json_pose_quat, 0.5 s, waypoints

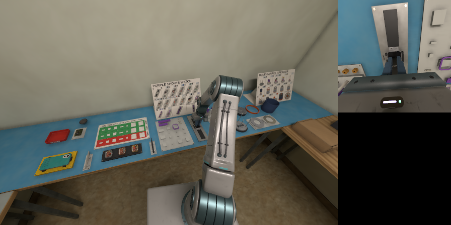R 593 -164 35, 0 0 -100, -12 99 0, 12. Base. Camera 5 140 770, 71 -9 -70, -13 -99 0
{"arm": {"position": [0.593, -0.164, 0.035], "rotation": [0.001, 0.059, -0.998, -0.002], "gripper": 0.012}, "base": [0.000, 0.000, 0.000]}

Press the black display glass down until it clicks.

{"arm": {"position": [0.593, -0.164, 0.025], "rotation": [0.001, 0.058, -0.998, 0.002]}}
